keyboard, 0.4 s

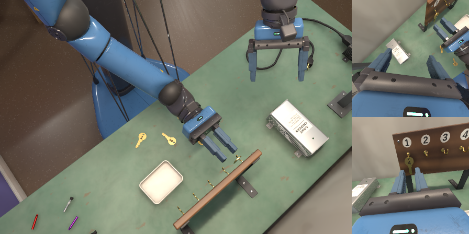R 126 743 193, 64 -1 -77, -76 -6 -64, 27. L 230 613 345, 15 82 -55, -95 27 14, 94. Camera 876, -1 93 36, 100 1 0

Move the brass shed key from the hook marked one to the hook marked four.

R> d15 f4 s18 i2 l3 x11
